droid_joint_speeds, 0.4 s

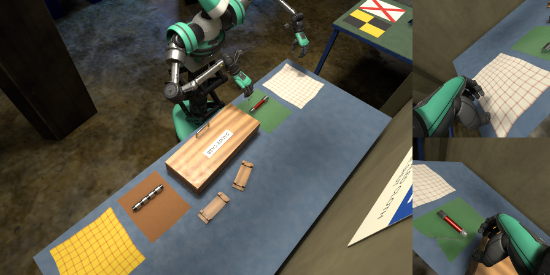R joints 59 47 -43 131 51 -92 53, 449 -96 995, -1 10 -99, 98 21 1, 40, tips 15 19 124, 21 74 125, 4 74 125, -13 75 122, -28 77 109. L joints 50 104 -49 110 108 -44 -6, 450 432 960, -2 -11 -99, -98 21 0, 40, tips 15 -19 124, 21 -74 125, 4 -74 125, -13 -75 122, -27 -76 109. Torso joints 236. Base. Camera 1040 -1014 2069, -39 41 -82, 70 71 2

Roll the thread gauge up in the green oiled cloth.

[0.00, 0.00, 0.00, 0.00, 0.00, 0.00, 0.00, 0.59, 0.000, 0.000, 0.000, 0.000, 0.000, 0.000, 0.000, 0.000, 0.000, 0.000, 0.000, 0.000, 0.000, 0.000, 0.000, 0.00, -0.01, 0.00, 0.00, -0.01, 0.00, 0.01, 0.58, 0.000, 0.000, 0.000, 0.000, 0.000, 0.000, 0.000, 0.000, 0.000, 0.000, 0.000, 0.000, 0.000, 0.000, 0.000, 0.000, -0.002, 0.056, 0.000]
